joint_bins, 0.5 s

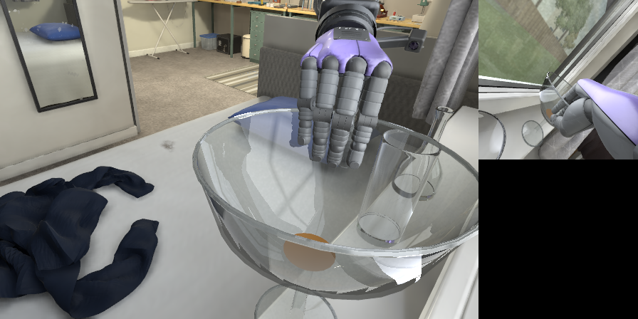R joints -31 58 43 1 -35 0, 731 454 547, 41 24 -88, 76 45 48, 0, tips 15 41 121, 21 55 121, 3 51 122, -12 50 119, -28 56 107. Torso joints 533. Base. Camera 986 551 693, -62 -58 -53, -70 71 3

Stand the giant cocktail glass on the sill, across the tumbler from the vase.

128 128 120 128 136 128 0 128 128 128 128 128 128 128 128 128 128 128 128 128 128 128 128 128 128 128
